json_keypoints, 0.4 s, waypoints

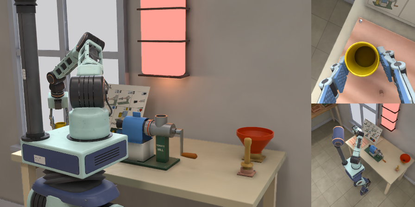R 445 590 81, 25 24 -94, 70 -71 0, 56. Base. Camera -876 -852 573, 82 54 -20, 55 -84 -1
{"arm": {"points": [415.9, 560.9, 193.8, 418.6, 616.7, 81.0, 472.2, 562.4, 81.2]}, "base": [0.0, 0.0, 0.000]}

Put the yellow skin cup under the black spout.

{"arm": {"points": [402.1, 525.9, 223.8, 417.1, 578.2, 111.0, 456.1, 518.0, 111.1]}, "base": [0.2, 0.7, 0.000]}
